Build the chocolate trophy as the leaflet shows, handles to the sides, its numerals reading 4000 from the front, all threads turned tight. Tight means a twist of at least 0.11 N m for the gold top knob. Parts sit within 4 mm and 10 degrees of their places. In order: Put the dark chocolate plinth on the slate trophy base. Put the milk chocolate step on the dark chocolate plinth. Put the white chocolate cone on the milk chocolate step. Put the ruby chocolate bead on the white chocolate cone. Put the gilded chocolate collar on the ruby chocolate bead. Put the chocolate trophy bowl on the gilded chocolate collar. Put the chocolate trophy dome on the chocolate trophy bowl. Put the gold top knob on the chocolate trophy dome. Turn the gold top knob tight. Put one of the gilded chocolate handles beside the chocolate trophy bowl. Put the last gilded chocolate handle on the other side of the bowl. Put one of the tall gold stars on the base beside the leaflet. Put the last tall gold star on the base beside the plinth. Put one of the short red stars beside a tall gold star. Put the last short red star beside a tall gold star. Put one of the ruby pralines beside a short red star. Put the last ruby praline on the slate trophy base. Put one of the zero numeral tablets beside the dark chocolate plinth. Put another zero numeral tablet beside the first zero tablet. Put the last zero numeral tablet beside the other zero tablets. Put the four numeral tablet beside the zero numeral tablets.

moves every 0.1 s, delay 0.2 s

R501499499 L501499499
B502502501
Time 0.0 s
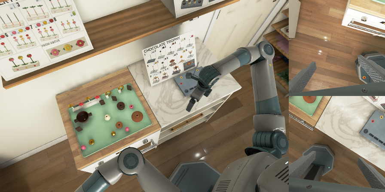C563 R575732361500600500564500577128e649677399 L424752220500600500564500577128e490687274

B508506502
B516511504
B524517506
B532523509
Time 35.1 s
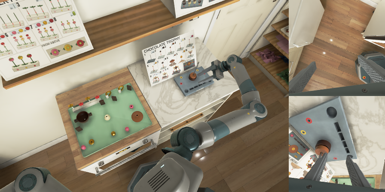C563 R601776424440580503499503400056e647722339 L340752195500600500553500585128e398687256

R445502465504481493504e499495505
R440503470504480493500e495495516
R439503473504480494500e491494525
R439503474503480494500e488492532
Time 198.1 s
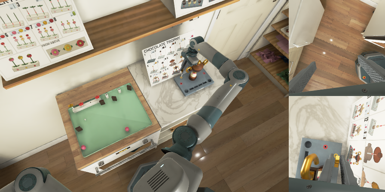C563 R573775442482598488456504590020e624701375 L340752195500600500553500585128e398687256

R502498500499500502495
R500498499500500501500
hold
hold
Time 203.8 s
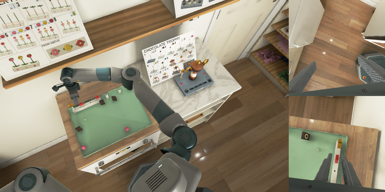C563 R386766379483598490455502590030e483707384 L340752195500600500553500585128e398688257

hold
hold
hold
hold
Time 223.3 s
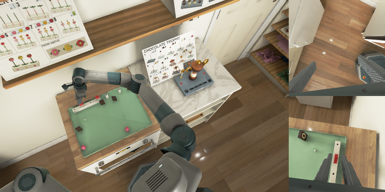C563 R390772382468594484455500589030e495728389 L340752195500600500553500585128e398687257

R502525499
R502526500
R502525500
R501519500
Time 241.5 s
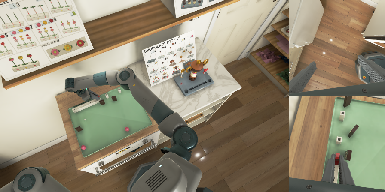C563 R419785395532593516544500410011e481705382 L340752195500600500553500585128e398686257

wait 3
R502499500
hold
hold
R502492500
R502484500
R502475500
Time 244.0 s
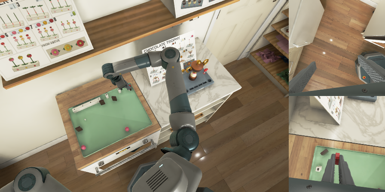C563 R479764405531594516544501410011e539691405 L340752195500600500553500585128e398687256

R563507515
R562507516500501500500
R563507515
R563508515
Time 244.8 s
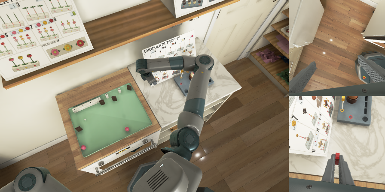C563 R523770416531594515544500410011e585701400 L340752195500600500553500585128e398687256

R563507515
R563507515
R563508514
R560507514
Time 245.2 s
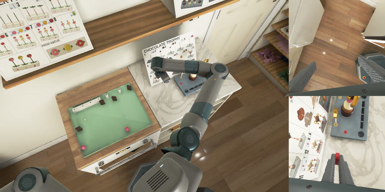C563 R545773422531594515544500410011e605707390 L340752195500600500553500585128e398687256

R555506513e533513472
R546505511500500500500
R535503508
R521502504
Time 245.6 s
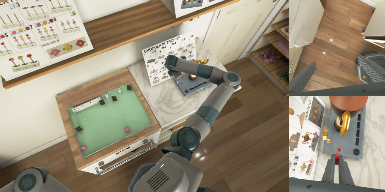C563 R566776427531594515544500410011e620712379 L340752195500600500553500585128e398687256

R510500501
hold
hold
hold
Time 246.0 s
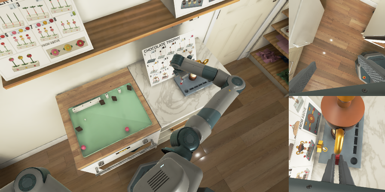C563 R574777428531594515544500410011e625714374 L340752195500600500553500585128e398687256

hold
hold
R499498498
hold
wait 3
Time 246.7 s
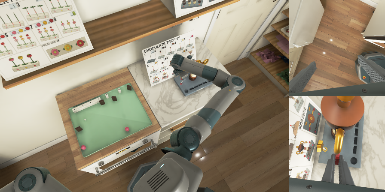C563 R573777428531594515544500410011e625714374 L340752195500600500553500585128e398687256

R500501498
R500504498
R500506498500500499500
R499507498
R500507499
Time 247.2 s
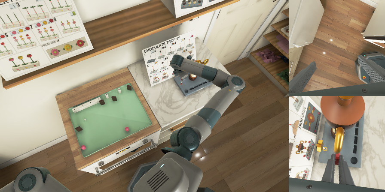C563 R573778428531594515544500410011e625714374 L340752195500600500553500585128e398687256

R500506499
R500506499
R500506498
R500507498
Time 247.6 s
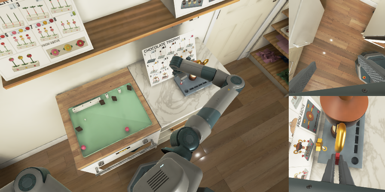C563 R573781428532594515543499410011e625714374 L340752195500600500553500585128e398687256

R500507498
R500505499
hold
hold
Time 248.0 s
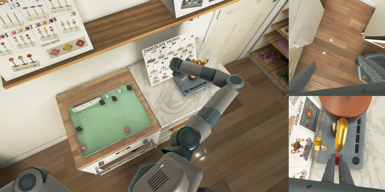C563 R573784428532594515544499410011e624713375 L340752195500600500553500585128e398687256

R501499499500500501510
R501499499500500501509
hold
hold
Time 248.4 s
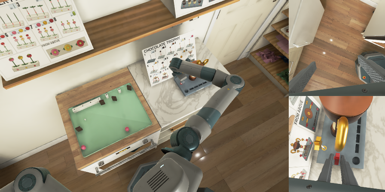C563 R573784428532594515544499410021e624713375 L340752195500600500553500585128e398687256

hold
hold
hold
hold
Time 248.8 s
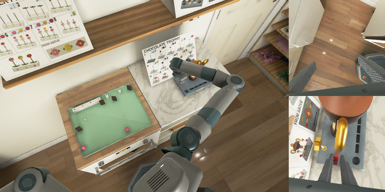C563 R573784428531594515544499410020e625713374 L340752195500600500553500585128e398687256

R492494495
R482489490
R469484483
R461482477
R453485471500502500500
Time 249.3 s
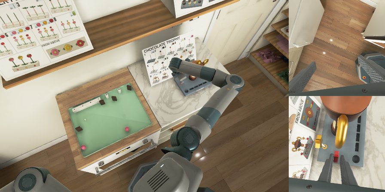C563 R570783427531594515544500410020e624713375 L340752195500600500553500585128e398687256

R448490466500504501500
R446495463500505501500
R446498462499506502524
R446500462499506502500
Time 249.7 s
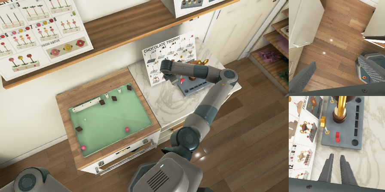C563 R555778418531594515542500409020e615710383 L340752195500600500553500585128e398687256

R446501461499506503500
R446503460499506503500
R446503460499507503500e443488524 Le500501500
R447503459499507503500e441488522
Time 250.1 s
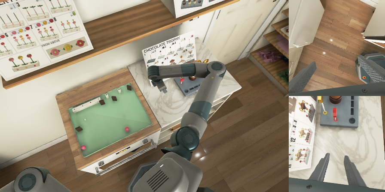C563 R535778406531594512535501406044e599706394 L340752195500600500553500585128e398687256

R448503458499507503500e437487518
R449503456499506503500
R451503455499506502500
R452503453499506502500
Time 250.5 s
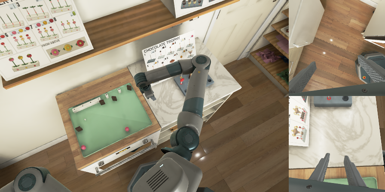C563 R516779392529595509527501404044e579702402 L340752195500600500553500585128e398687257

R454504451498506502500
R456504449498507503500e436496502
R459503447499507503500e435496498
R463503444499506503500e435498494
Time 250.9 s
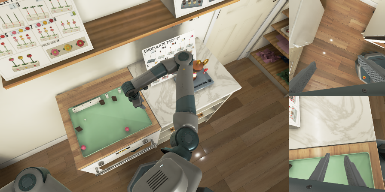C563 R498781376527596507520501402044e556699406 L340752195500600500553500585128e398687256

R465503443499506502500e438501493
R468503445499505502500e439501489
R471502449499504502500
R477503457499502501500
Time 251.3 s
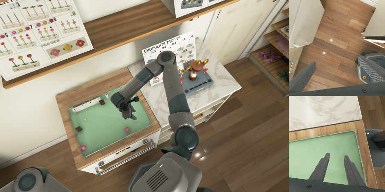C563 R484782357525597504512501401044e533698405 L340752195500600500553500585128e398687257

R482501467
R490501480
R496500491
hold
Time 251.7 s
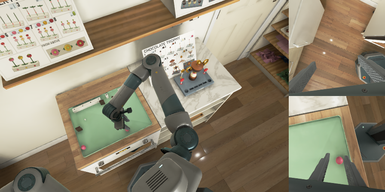C563 R474783342525597503509500400044e515699400 L340752195500600500553500585128e398686257

hold
hold
hold
hold
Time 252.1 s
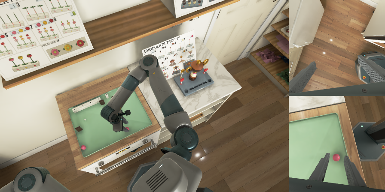C563 R473784340524597502509500400044e512699400 L340752195500600500553500585128e398686257

hold
R501500500
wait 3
R502505499
R502512499
R502518499
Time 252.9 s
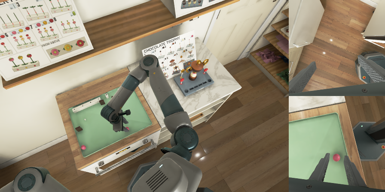C563 R473784340524597502509500400044e512699400 L340752195500600500553500585128e398686257

R501520500
R502518500
R501515500
R501509499
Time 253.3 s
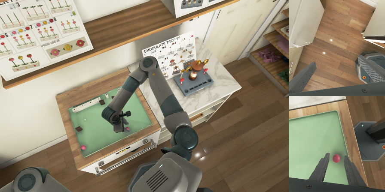C563 R474789340525597502509500400044e512703400 L340752195500600500553500585128e398686257

hold
hold
R501499499500500501493
hold
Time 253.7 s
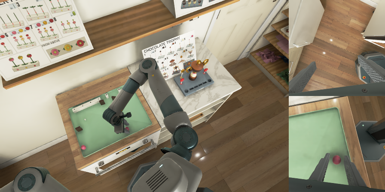C563 R474793340525597502509500400044e512706400 L340752195500600500553500585128e398686257

hold
R501499500500500500493
hold
R501499500500500500493
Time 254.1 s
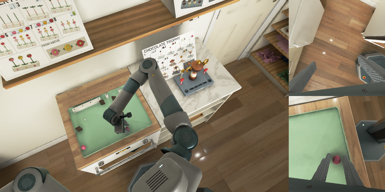C563 R474793340524597502509500400037e512706400 L340752195500600500553500585128e398686257

hold
R501500499500500500493
hold
R500499499500500500493
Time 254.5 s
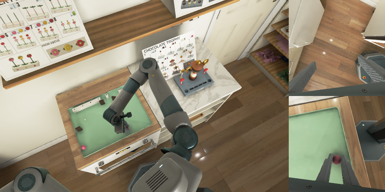C563 R474793340524597502509500400025e512706400 L340752195500600500553500585128e398686257

hold
hold
R501492499
R502485500
R504479505e508485503
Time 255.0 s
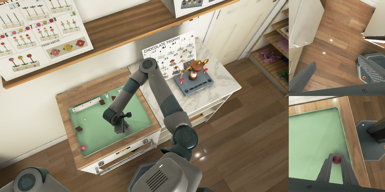C563 R474793340524597502509500400024e512706400 L340752195500600500553500585128e398686257

R508478513
R516481525
R522485537501499499500
R528490547501498500500
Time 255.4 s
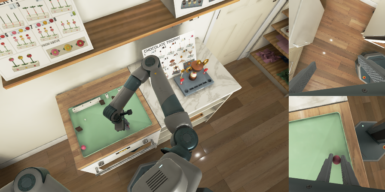C563 R475787343524597502509500400024e515701401 L340752195500600500553500585128e398687257

R532493553502496500500e559497511
R534494556503495500500e562496509
R534495556503494500500e560497505
R534496556503494500500
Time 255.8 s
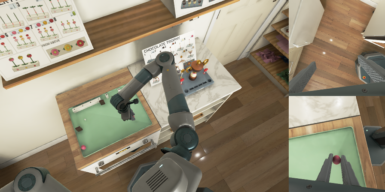C563 R485783359523597503512501401024e534699405 L340752195500600500553500585128e398687256

R535497555503494500500
R537497554503495500500
R541497552504495501500
R544497548504494501500
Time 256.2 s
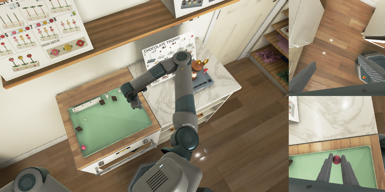C563 R497782379523597508519503402024e557699406 L340752195500600500553500585128e398686256

R548497544503494501500
R551496539503494500500
R554496535503495500500
R558496530503495500500
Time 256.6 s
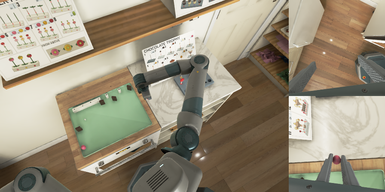C563 R513782396520597512526507404024e580702402 L340752195500600500553500585128e398686256

R560497525503495500500e563514467
R562497518503494501500e562518462
R563497513503494501500e561520457
R564497508503494501500e559519452
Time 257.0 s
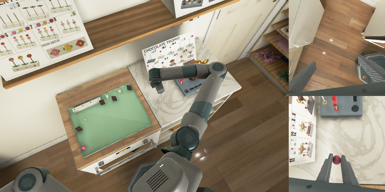C563 R534781407519597516532510406024e603707391 L340752195500600500553500585128e398687256

R565497506503495500500e555518449
R565498504503495500500
R564498504502495500500
R562500504502496500500e539509447
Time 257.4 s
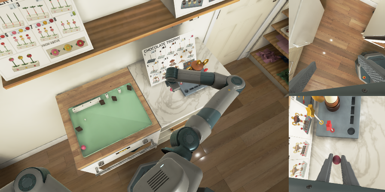C563 R557780410516597521539513409024e625714374 L340752195500600500553500585128e398687256

R556502504e532509452
R542508502501499500500e521507465
R527512501
R513511500
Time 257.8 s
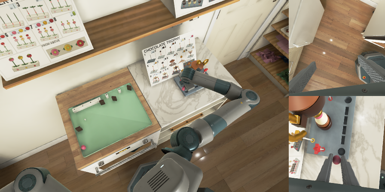C563 R578781412514596523543515411024e640718354 L340752195500600500553500585128e398687256

hold
hold
hold
hold
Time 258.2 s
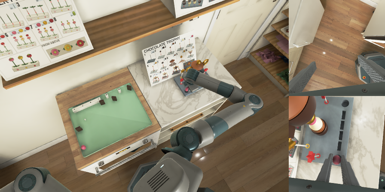C563 R582784412514596523543515411024e643719348 L340752195500600500553500585128e398687256

hold
hold
R500498498
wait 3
R500501499
R500504499
R500506499
R500506498501499500500
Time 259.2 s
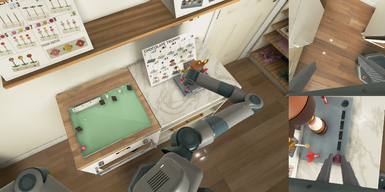C563 R582784412514596523543515411024e643719348 L340752195500600500553500585128e398687256

R500505498
R500504498
R500503499500500500500
R500502499
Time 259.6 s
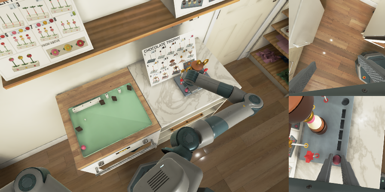C563 R582787412514596524543516411024e643719348 L340752195500600500553500585128e398687256

R500501499
R501500498
R501500497
R501500496
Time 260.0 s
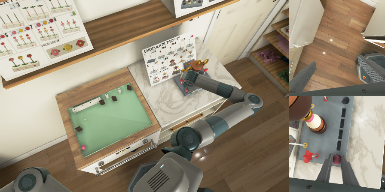C563 R582788412514596524543515411024e643719348 L340752195500600500553500585128e398687256

R501501497499500500500
R501502499497500499500
R500504500494500497500
R500506500493500496500e488499520
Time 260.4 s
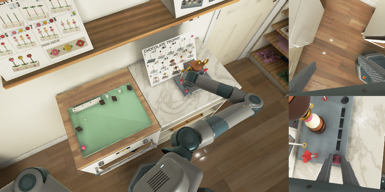C563 R582789411514596524543516411024e643719348 L340752195500600500553500585128e398687256

R499508500493500496500e488499520
R500506500494500497500
hold
R500500499
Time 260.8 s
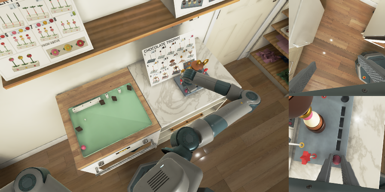C563 R582791412518597516544507410024e640718353 L340752195500600500553500585128e398687256

hold
hold
hold
R500499499500500500510
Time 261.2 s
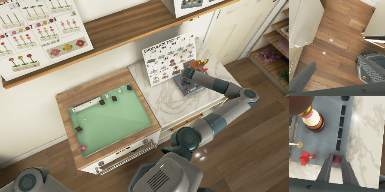C563 R582792412519597513544503410024e639717355 L340752195500600500553500585128e398687256

hold
hold
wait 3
R494492494
R486484488
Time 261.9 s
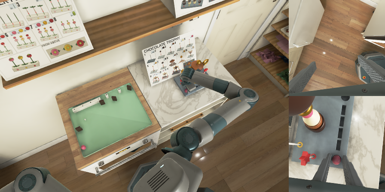C563 R582792412519597513544503410034e639717356 L340752195500600500553500585128e398687256

R472477483
R461474480e481497526
R449478482500501500500e471496538
R441484485500503500510e460494548
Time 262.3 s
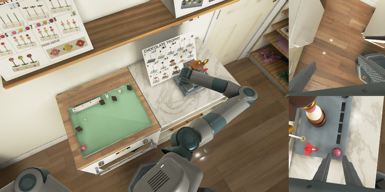C563 R576787408519597513544504410034e638716358 L340752195500600500553500585128e398687256

R436490488499504500500
R434494490499505500500
R433497490499506501500
R433499488499507501500
